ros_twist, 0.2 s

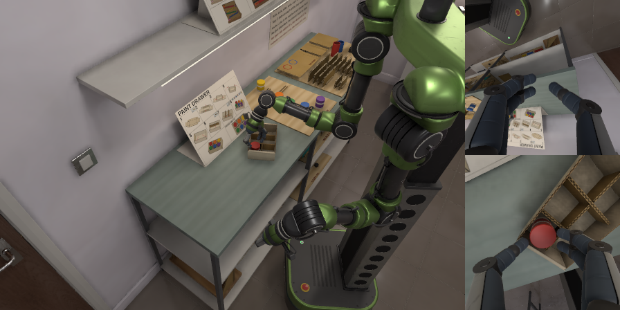R 454 -274 943, -4 -4 -100, -75 -66 5, 45, tips 0 -31 145, 12 31 147, -12 30 147. L 395 301 1076, 15 -35 -92, 86 50 -5, 20, tips 0 19 145, 12 -18 147, -12 -18 147. Base. Camera 458 840 2062, 6 -67 -74, -100 -7 -2

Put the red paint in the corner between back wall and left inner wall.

right_twist: {linear: {x: -0.065, y: -0.215, z: 0.022}, angular: {x: 0.00, y: -0.01, z: -0.17}}
right_gripper: {position: 0.059}
right_thumb: {thumb_x: 0.000, thumb_y: -0.032, thumb_z: -0.001}
right_index: {index_x: 0.000, index_y: 0.023, index_z: 0.000}
right_middle: {middle_x: 0.000, middle_y: 0.023, middle_z: 0.000}
left_twist: {linear: {x: 0.000, y: 0.000, z: 0.000}, angular: {x: 0.00, y: 0.00, z: 0.00}}
left_gripper: {position: 0.020}
left_thumb: {thumb_x: 0.000, thumb_y: 0.000, thumb_z: 0.000}
left_index: {index_x: 0.000, index_y: 0.000, index_z: 0.000}
left_middle: {middle_x: 0.000, middle_y: 0.000, middle_z: 0.000}
cmd_vel: {linear: {x: 0.000, y: 0.000}, angular: {z: 0.00}}
